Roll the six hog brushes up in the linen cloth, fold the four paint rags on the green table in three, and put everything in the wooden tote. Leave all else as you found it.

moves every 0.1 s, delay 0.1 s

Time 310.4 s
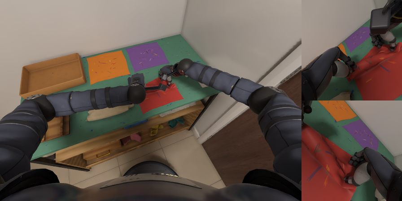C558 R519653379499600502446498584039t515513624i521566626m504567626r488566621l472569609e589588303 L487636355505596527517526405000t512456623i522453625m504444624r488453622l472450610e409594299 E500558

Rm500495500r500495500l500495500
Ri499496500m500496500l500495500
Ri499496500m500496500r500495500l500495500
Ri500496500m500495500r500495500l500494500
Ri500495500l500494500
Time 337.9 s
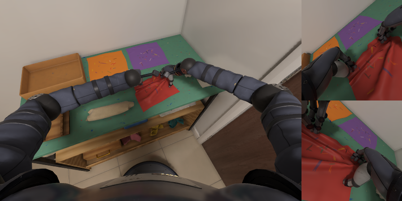C558 R521653380493600498452498588070t515504624i521590626m504590625r488590621l473588609e590585303 L483647369511599509519507402000t512455623i522453625m504444624r488453622l472451610e412594300 E500558

L499500501
Rm500496500
hold
hold
R500498500m499496500
R501494500
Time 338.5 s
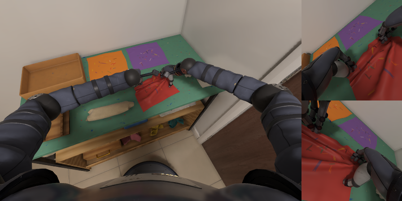C558 R521653380493600498452498588070t515504624i521590626m505589625r488590621l473588609e590585303 L483647369511599509519507402000t512455623i522453625m504444624r488453622l472451610e412594300 E500558

R502490501m499499500
R502487501m500503500
R503487501499500499500
R504488501497501499500e502489504
R505490501497501499500
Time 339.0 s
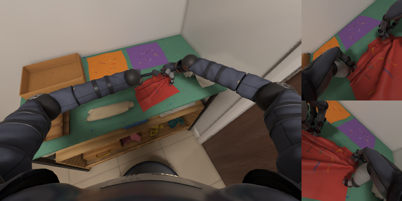C558 R522649380493600497452499588069t515504624i521590626m504587625r488590621l473588609e592583304 L483647369511599509519507402000t512455623i522453625m504444624r488453622l472451610e412594300 E500558

R505492501497501499500m500501500
R504494501497501499500 Li498504498r500496500l500498500
R503495501498500499500 Lt504499500i499499500m500499501l500496500
Lt503499500
R501499500499500500500
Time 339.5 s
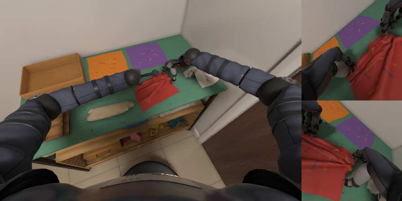C558 R525644380495600492453505588070t515504624i521590626m504589625r488590621l473588609e592579305 L483647369511599509519507402000t511456623i521452625m504444624r488450622l472450610e412594300 E500558

Lt503498499i501499500
hold
Lt503498499i501496501l500499500
Lt503506501i501491503m500495501r499493501l499493501
Lt502519502i502479503m500487501r499483501l499483501
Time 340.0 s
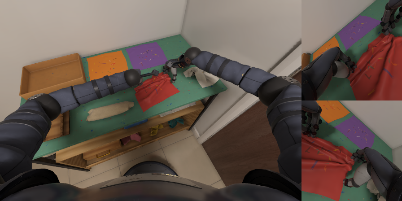C558 R525644380495599491453506588070t515504624i521590626m504589625r488590621l473588609e592579305 L483647369511599509519507402000t511457623i522452625m504443625r488449622l472447610e412594300 E500558

L500501499t503525501i502469502m500483500r500473501l500475500
Lt501524500i500477500r501481499l501479499
L501501500500500501500i498485498m500488499
L501501500m500493500r500495498l501494499
L500501500500499500500t500502500
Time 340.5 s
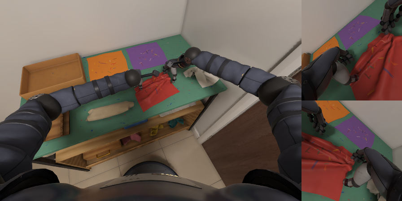C558 R525644380495599491453506588070t515504624i521590626m504589625r488590621l473588609e592579305 L483647369510599509519507402048t514485624i522422627m504423625r488424622l472420610e412594300 E500558

L500501499500499500500t501500500i499500499
Lr500499500e500497502
L500501499
hold
L500501500
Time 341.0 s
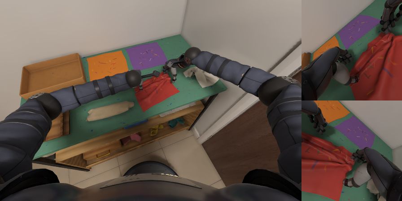C558 R525644380495599491453506588070t515504624i521590626m504589625r488590621l473588609e592579305 L483648369510599510520507402050t515486624i521421625m504421625r488420621l472418609e412594300 E500558

L500501500500499501500
hold
hold
hold
R500498499t500507501i500492500m500495500r500495500l500498500 L500494498499500500500
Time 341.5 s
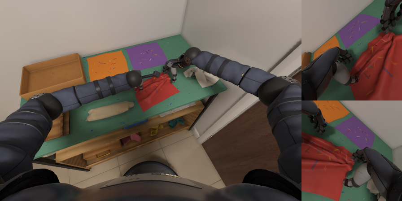C558 R525644380495599491453506588070t515504624i521590626m504589625r488590621l473588609e592579305 L483648369509599509521507402050t515486624i521421625m504421625r488420621l472418609e413594300 E500558

R501495498501499500500i500490500 L500488496499499501500
R503494496502499500500t500506500i500495500m500495500r500495500l499498500 L500485491499497501500
R503496494502499500500t500504500i500496500m500495500r500495500l499501499 L501486486499495501500
R504498492502500500500t500503500m500495500r500495500l499503498 L501490481498492502500
R503500491503500500500m500499500l499500498 L502495477497489502500
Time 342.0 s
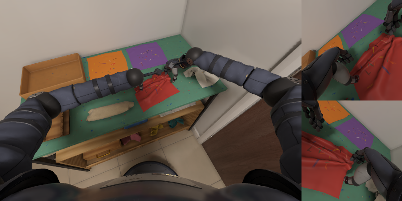C558 R526642378495600493452504588055t515512624i521581626m504583626r488583621l473582611e595578304 L483642364507599508527506404050t515486624i521421625m504421625r488420621l472418609e412593301 E500558

R503501491503501500500t500513498i500492499m500497499l499500498 L504498475496488501500
R503501490502501500500t500503500i500498500m500498500r500499500l499500498 L505499475496489501500e510505501
R503501490t500511498i500495499m500495499l500500499 L505499475497491501500e509504501
R504502489501500500500t500494500i500504500m500500501 L507500476498493501500
R504505489t500495500m500501500 L508505478
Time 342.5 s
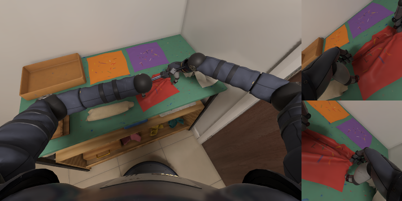C558 R528642373495600498453500588040t515521624i521575625m504578625r488580621l473582609e600579300 L485641350504600504545501411050t515486624i521421625m504421625r488420621l472418609e417596301 E500558

R504508490 L507510482499499500500
R503510491 L506512486
R503510493 L504513490
R502509495 L503512493
R502508496 L502509495
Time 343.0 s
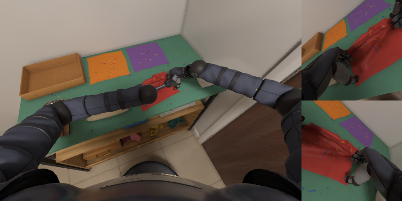C558 R530647368495600498453499588050t515515624i521579625m504580625r488580621l473582609e603581297 L489646342504600503547500412050t515486624i521421625m504421625r488420621l472418609e420601298 E500558

R501505497 L501505496
R500501499
L500500500
hold
R500500500
R500501500 L500501500
R500503500 L500503500
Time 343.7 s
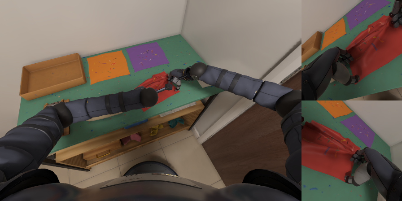C558 R530648367495600498453500588050t515515624i521579625m504580625r488580621l473582609e603582296 L489648341504600503547500412050t515486624i521421625m504421625r488420621l472418609e420602297 E500558

R500505500 L500505500
R500506500 L500506500
R500506499 L500506500
R500506499 L500506500
R500505500 L500505500
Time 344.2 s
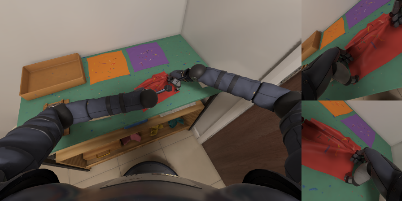C558 R530651367495600498453500588050t515515624i521579625m504580625r488580621l473582609e603584296 L489651341504600503547500412050t515486624i521421625m504421625r488420621l472418609e420603296 E500558

R500504500 L500504499
R500503500 L500503499
R500503500 L500503500
Le499498502
Re500497502
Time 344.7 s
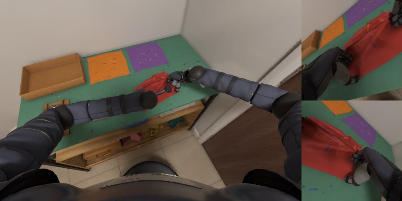C558 R530653368495600498453499588050t515515624i521579625m504579625r488580621l473582609e602585296 L489653341504600503547501412050t515486624i521421625m504421625r488420621l472418609e421604296 E500558

hold
hold
Rt500505501i500496501m500497501r500496500l500496500 Lt500496500i500504500m500504500r500504500l500504500
Rt500512500i500488500m500489500r500488500l500488500 Lt500488500i500512500m500512500r500512500l500511500
R501502499t500512500r500488500l500488500 L500502499l500511500
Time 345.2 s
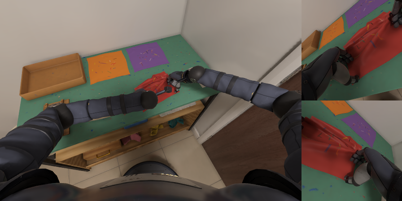C558 R530653368495600498453499588050t515514624i521579625m504579625r488580621l473582609e602584296 L489653341504600503547501412050t515486624i521421625m504421625r488420621l472418609e421603297 E500558

Rt500501500i500499500m500497500r500494500l500495500 Lt500496500i501500500m500501500r500505500l500504500
Rt500505499i500498500m500499500r500496500l500497500 Lt500496499i500502499m500502499r500504500l500504500
Rt501510498i500496499m500498499r500497500l500497500 Lt501492498i500504499m500504499r500504500l500504500
Rt501512497i500492498l500497500 Lt501490498i500508499r500504500
Rt501510498m500496500r500498500l500498500
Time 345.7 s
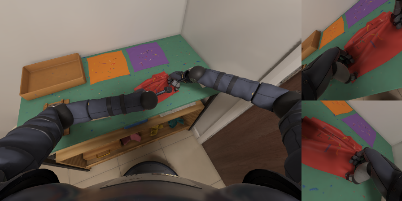C558 R530653368495600498453499588031t515525624i521569625m504572625r488567622l473569609e603584296 L489653341504600503547501412031t515474624i521431625m504426625r488433621l472430609e420603297 E500558

Ri500497500m500496500r500498500l500498500 L501502498t500495499m500506499l500501500
R501501498t500503500i500498500 Lt500497500i500502500r500502500l500502500
Ri500498500m500496499r500498500l500498500 Lt499506502i500497501m500500501r500500501l500501500
R501502498t500503500i500497500m500496500r500498500l500498500 L501501498i500497501m500500501r500498500l500498500
Rm500496500r500497500l500498500 Lt499504502i500498501r500501500l501500500
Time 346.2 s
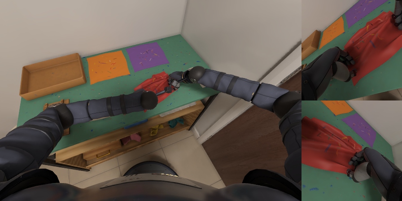C558 R530653367495600498453499588016t516535622i521563624m504570625r488564621l472566609e603584296 L489653341504600503547501412017t516466622i521437624m504429624r488435621l472433609e421603297 E500558

Rm500496500l500498500 Lt500496500i500502500m500501500r500501500l500501500
R500500500500500500500i500499500m500495499r500497500l500497500 L500500500500500500500t501490498i500505499m500503499r500502500
Ri500499500 Lt501489497i500506499m500504499r500502500l500502500
Rr500498500l500498500 Lm500504499l500502500
Ri500498500m500498500 Lm500503500r500502500
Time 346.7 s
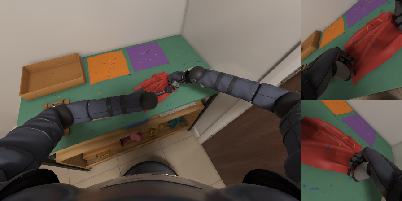C558 R530653367495600499453499588011t516537622i521560624m504566625r488561621l472563609e603584296 L489653341504600503547501412017t516465623i521437625m504429625r488436622l472434609e421603297 E500558

Rt499501500r500499500l500499500 Lt500498499i500502499l500502500
Rt499500500i500499500r500499500l500499500 Lt499513503i500494501m500502501r500496500l500496500
Rt499498501i500501500r500499500l500498500 Li500493501m500501501
Rr500499500
Rt500497501r500499500
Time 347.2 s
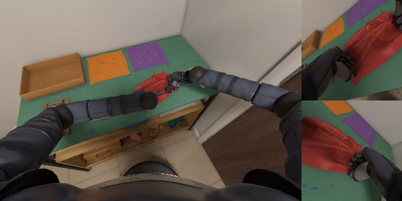C558 R530653367495600499453499588009t516537623i521558624m504564624r488559621l472560609e603584296 L489653341504600503547501412021t515470624i521435625m504433625r488434622l472432609e421603296 E500558

Rt500497501i500501501
hold
Rt500503499i500498500m500498500
R500501500t501508498i500495499m500497500r500499500
Rl500499500
Rt500506499
Rt500504499i500498499m500497499r500498500l500498500
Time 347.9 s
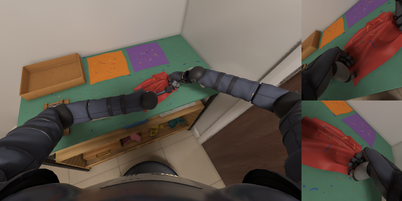C558 R530653367495600499453499588006t516539622i521557624m504562625r488557621l472559609e603584296 L489653341504600503547501412024t515472624i521434625m504433625r488434622l472432609e421603297 E500558

Ri500498499
Rm500497499l500498500 Lm501501500
hold
Rt500502499
Ri500498500
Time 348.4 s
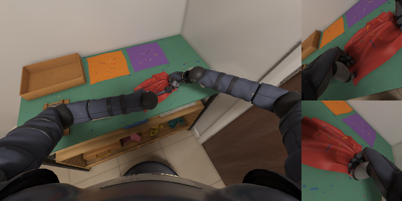C558 R530653367495600499453499588000t516542622i521555624m504560624r488555621l472557609e603584296 L489653341504600503547501412024t515473624i521434625m504434625r488434622l472432609e421603297 E500558

hold
Lm499500500
Rt500502500r500499500
Rm501498500
Ri500498499
Rt500503499i500497499r500499500l500499500
Rm500497500
L500500500
Rt500503499r500499500 L501497499
Ri500497499l501499500 L501494497
L502494495
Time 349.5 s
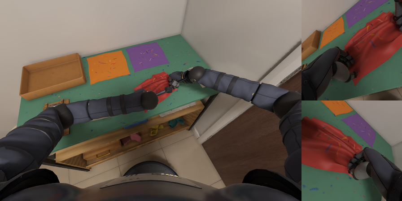C558 R530653367495600499453499588000t516543622i521554624m504559625r488553621l472556609e603584296 L490652340504600503547501412024t515473624i521434625m504434625r488434622l472432609e421603297 E500558

Rt500504499 L503495494
L503496493
L503498494
Ri499497499m500497499r500499500 L503500495
L502500495
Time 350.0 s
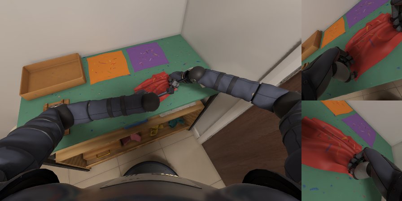C558 R530653367495600499453499588000t516543622i521554624m504559625r488553621l473555609e603584296 L491650337504600503547501412024t515473624i521434625m504434625r488434622l472432609e421604297 E500558

hold
Rl500499500
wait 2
Lt500495500i499497500m500497499r501497500l500495500
Li499494501m501496501r501495501
Lm501495502r501495501l500495500
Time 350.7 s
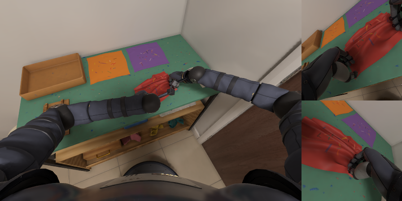C558 R530653367495600499453499588000t516543622i520553624m504558625r488552621l473554609e603584296 L491650336504600503547501412024t515472625i521433625m504433625r488433622l472431609e422604296 E500558

Lt500495500i500494501m501495502r501495501l501495500
Lt501495500i500494501m500495502r500495501l501495500
Li500494501m500494502r500495501l501495500
Li500494500m500494501r500495501l501495499
Lt500499500i500494500r500494501l501495499
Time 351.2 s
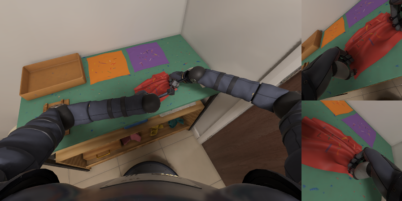C558 R530653367495600499453499588000t516543622i520553624m504558625r488552621l473554609e603584296 L491650336504600503547501412025t516464625i520423627m505425628r489425623l473422610e422604296 E500558

Li500494500m500496500r500494500l501495499
Li500494500m500496500r500494500l501495499
Li500494500m500496500r500494500l501495499
Li500494500m500496500r500494500
Lm499498499r499498499l499502501
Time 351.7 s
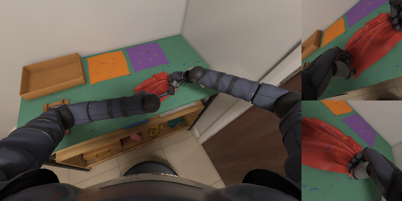C558 R530653367495600499453499588000t516543622i520553624m504558625r488552621l473554609e603584296 L491650336504600503547501412031t516463625i520415627m505419628r489417624l474415608e422604296 E500558

Li500496500m500496500r499494500l500498500
Li500496500m500496500r499494500
Lm500495500r500494500l501496499
Li500496500m500496500r500494499l500497499
Li500496499m500496499r500494499
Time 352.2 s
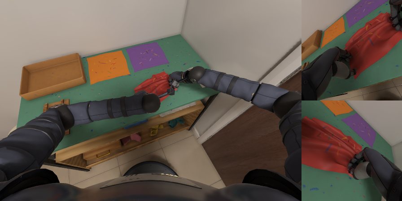C558 R530653367495600499453499588000t516543622i520553624m504558625r488552621l473554609e603584296 L491650336504600503547501412038t516463625i520408627m504413628r488408624l475412608e422604296 E500558

Li500496499m500496499r500494499
Li500496499m500496499r500495499
Li500499500m500495500r500495499
Lm500495499
Li500499500m500496499
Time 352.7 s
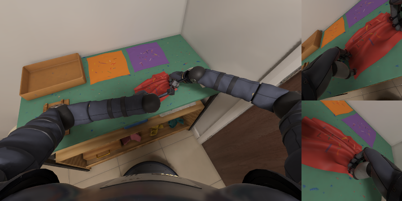C558 R530653367495600499453499588000t516543622i520553624m504558625r488552621l473554609e603584296 L491650336504600503547501412044t516463625i521401626m504407627r488399622l474410607e422604296 E500558

Lm500496499
Lm500495500
Li500498499m500495499
L501501500500500501500
L501502500i500499500
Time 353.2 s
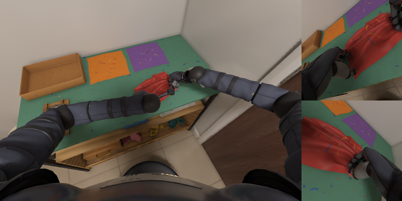C558 R530653367495600499453499588000t516543622i520553624m504558625r488552621l473554609e603584296 L491650336504600503547501412048t516463625i521400626m504399626r488397622l474410607e422604296 E500558

L500503499500500502500i500502501
L500504499i500501501
L501504499500500501500i500499500
L500504499499500501500
L500504500i500498499
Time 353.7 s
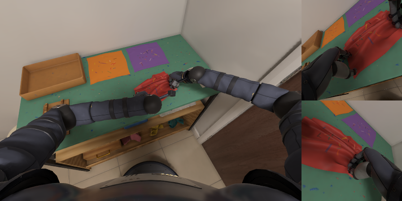C558 R530653367495600499453499588000t516543622i520553624m504558625r488552621l473554609e603584296 L491651336502600503547502412050t516463625i521399626m504398625r488397622l474410607e423604296 E500558

L500503500i500498499
L500503500i500499500
L500503500i500501500
hold
Li500501500
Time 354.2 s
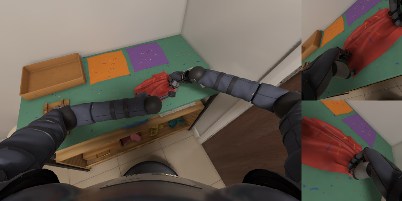C558 R530653367495600499453499588000t516543622i520553624m504558625r488552621l473554609e603584296 L491653336501600502547502412051t516463624i521397625m504398625r488397622l474410607e423605296 E500558

Ri500496499 Li500501501
Li500502501
Li501499500m500506501r500503500l499505501
Rt500504499 Li501504501r499506501
Li502506502m499506501r498506501l499505501
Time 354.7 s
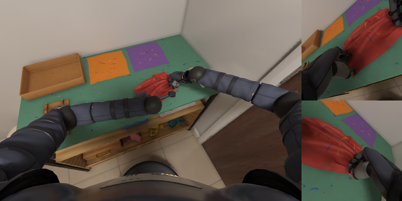C558 R530653367495600499453499588000t516543622i521553624m504558625r488552621l473554609e603584296 L491653336501600502547502412048t516463624i521400626m504398625r488398622l474410607e423605296 E500558

Rm500497499 Li502506501m498506500r498506501l499505501
Rr500499500 Li502506501r498506501l499505501
Rt501505498i500496499l500499500 Li502506501m499506500r498506501l499505501
Li501506501m500506500r498506500l499505501
Li501506501m500506500r498506500l499505501
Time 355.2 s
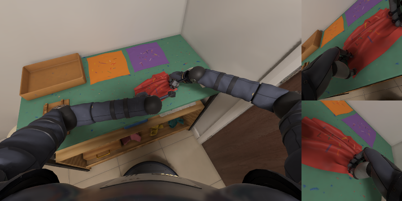C558 R530653367495600499453499588000t516544622i521553625m504558625r488551621l473553609e603584296 L491653336501600503547502412041t516463624i524408628m502406626r484409624l472420609e423605296 E500558

Li500506501m500506500r499506500l499505500
Li500506501m500506500r500505500l500505500
Li500506501m500506500r501504500l500505500
Lm500506500r501504500
Li499506500m500505499r500504500l500504500
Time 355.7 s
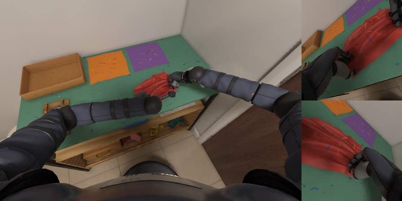C558 R530653367495600499453499588000t515545622i521554625m504556624r488551621l473553609e603584296 L491653336501600503547502412035t515464625i525413629m503414626r484416623l471427610e423605296 E500558

Li498497499m501505499r502503499l501505500
Li498500500m501502501r502505499l500504500
Li499506500m500505499r500503501l500503500
Lt501499500i500506501m500505499r499502501l500503500
Lr499502501l500503500
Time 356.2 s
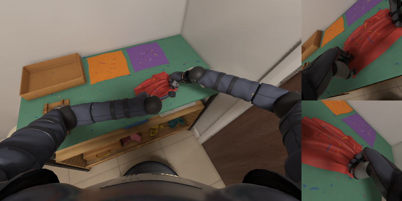C558 R530653367495600499453499588000t515545622i521554625m504556624r488551621l473553609e603584296 L491653336501600503547502412031t515463624i524414629m503420625r485422623l471433610e423605296 E500558

Lt501499500i500506501m500505499r500503500l500503500
Lm500505499r500503500l500503500
Lm500505499r501503500l500503500
Li500506500m500505498r501503500l500503500
Lm501505498r501503500l500503500
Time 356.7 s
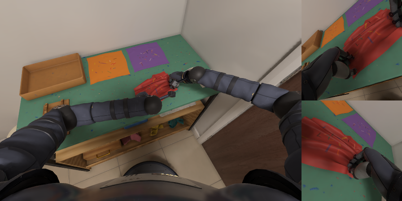C558 R530653367495600499453499588000t515545622i521554625m504556624r488551621l473553609e603584296 L491653336501600503547502412027t515463625i524415629m503428623r485426624l471438610e423605296 E500558

Lm501505499r500503500l500503500
Lt500500499i499506500r500503500l501503500
Lm500504499r500504500l501503499
Li498497500m500503501r502504499
Li498504500m500504499r501504500
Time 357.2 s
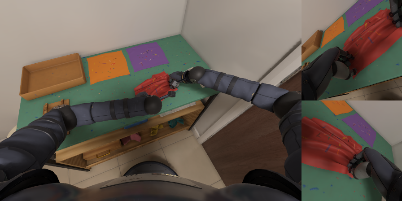C558 R530653367495600499453499588000t515545622i521554625m504556624r488551621l473553609e603584296 L491653336501600503547503412023t515464624i524416629m504435622r485431624l472442609e423605296 E500558

Rt501504499 Li500506500m500504499r500504500
Li501506500m500505498
Lr500504499
Ri499495498m500499500r500499500 L500503498499500500500i500506500m500504499r501504499
Lm500504499r501504499
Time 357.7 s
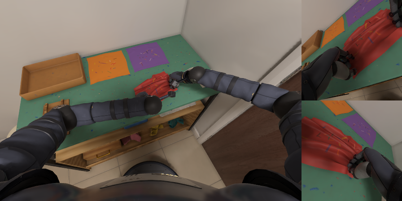C558 R530653367495600499453499588000t515545622i521554625m504555624r488551621l473553609e603584296 L491653336501600504547503412020t516463624i524416629m504441620r486437623l472443609e423605296 E500558

Lm500504499r501503500
Lt500500501m500504499r500503500
Rm500499500 Lm500504498r500504499
Lm500504498r500504499
Ri500495498 Lm501504498r501504499
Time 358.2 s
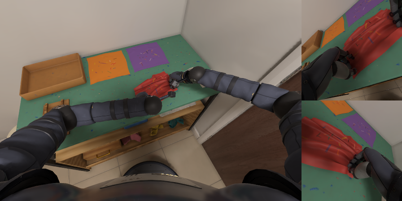C558 R530653367495600499453499588000t515545622i520553625m504555624r488550621l473553609e603584296 L491653336501600504547503412017t516463624i524416629m504446619r487441623l472443609e423605296 E500558

Rl500499500 Lm501503499
Lm500503499
Lt500504500i499507500m500500501r500498500l500498501
L501501499t499526499i496505496m499471508r500481500l499479501
L501500499t499537498i495498496r500475500l499476501
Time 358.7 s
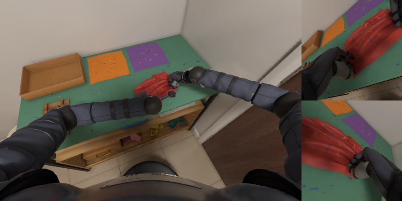C558 R530653367495600499453499588000t514545622i521553625m504555624r488550621l473552609e603584296 L491653336501600504547503412014t516463624i524416629m504451617r488445622l472443609e423605296 E500558

L500498499t500537497i496497495
L500496500t500528495i499495498m500486501r500489500l501487499
L499496502t500505499i501499500r500492500l502493499
L499497504t500491502l501495499
L498498504t500487503i501500501
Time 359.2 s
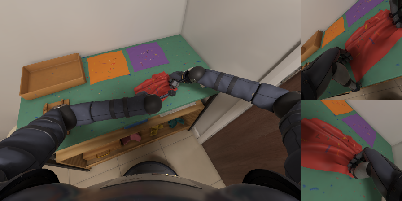C558 R530653367495600499453499588000t514545622i521553625m504555624r488550621l473552609e603584296 L491652336501600503547502412073t515505621i520416624m504417625r488419622l472415610e423605296 E500558

L498498504t500490502l500499500
L499499504
L499499504
L498499504e499496503
L498499504
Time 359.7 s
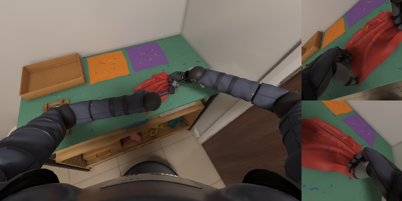C558 R530653367495600499453499588000t514545622i521553625m504555624r488550621l473552609e603584296 L490651338501600503547502412060t515491624i521416625m504416625r488415622l472413609e423604297 E500558

L498500504
L498500504
L498499505
L499499505
L499500504
